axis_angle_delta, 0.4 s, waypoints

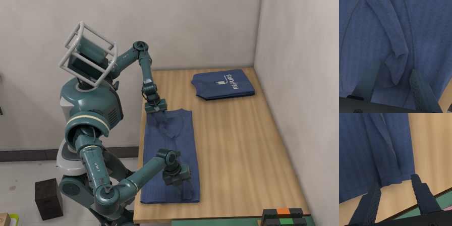R 441 -293 865, 36 1 -93, 93 1 36, 47. L 330 200 856, 22 0 -98, -98 -1 -22, 46. Base. Camera 403 -1374 2079, -1 80 -60, 100 -1 -3

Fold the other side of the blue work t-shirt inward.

right position: -2.9 3.6 10.0; rotation: 0.13 0.99 0.03 16.4
left position: 2.2 -1.8 9.8; rotation: -0.17 0.99 -0.01 11.9
